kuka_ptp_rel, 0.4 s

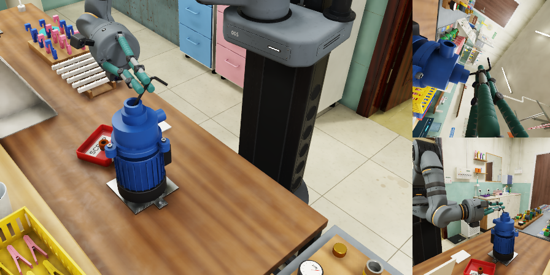R joints 56 -44 51 113 64 106 2, 585 80 267, 34 94 0, -88 32 35, 10. Torso joints 751. Base. Camera 1048 639 732, -58 -50 -64, -66 75 1

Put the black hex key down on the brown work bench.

PTP_REL {A1 1.21, A2 -2.27, A3 -9.93, A4 9.14, A5 1.41, A6 -1.24, A7 0.58}
GRIP(0.0)
